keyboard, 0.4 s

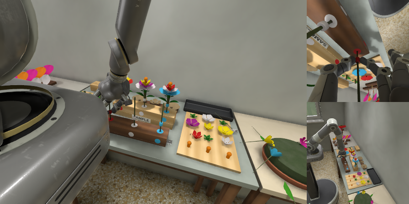R -158 354 535, -26 94 22, -77 -6 -64, 10, tips 0 -18 176, 30 95 176, 0 15 178, -30 95 176. Base. Camera 451, 4 49 87, 100 -8 0

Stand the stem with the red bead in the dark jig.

> z7 thumb 0 -12 3 middle 0 15 5
